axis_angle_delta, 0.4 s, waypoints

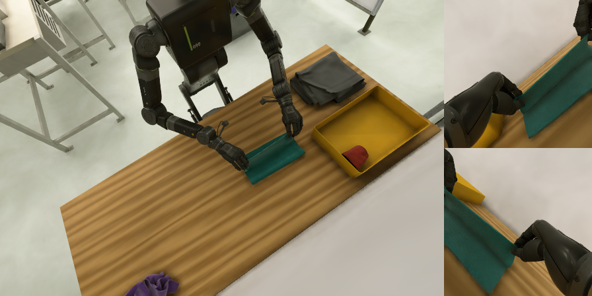R 532 -121 874, 59 21 -78, 73 27 63, 0, tips 15 39 125, 18 52 126, 4 51 125, -12 47 122, -27 49 109. L 533 135 862, 59 -22 -78, -73 27 -63, 0, tips 17 -39 125, 23 -51 126, 2 -47 126, -12 -47 122, -27 -49 109. Base. Camera 813 -283 1786, -41 11 -91, 53 84 -14

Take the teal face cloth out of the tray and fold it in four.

right position: -1.5 0.1 -1.3; rotation: 0.34 -0.94 0.04 0.8; thumb: 0.4 3.0 -1.3; index: 0.2 -1.8 -0.8; middle: 0.0 -0.8 -0.4; ring: 0.0 0.0 0.0; little: 0.0 0.1 0.0
left position: -0.4 0.1 -0.9; rotation: -0.24 -0.97 -0.02 1.1; thumb: 0.1 -2.7 -1.3; index: -0.3 1.6 -0.7; middle: 0.2 0.8 -0.4; ring: 0.0 -0.1 0.0; little: -0.1 -0.1 0.0
base: 0.0 0.0 0.0
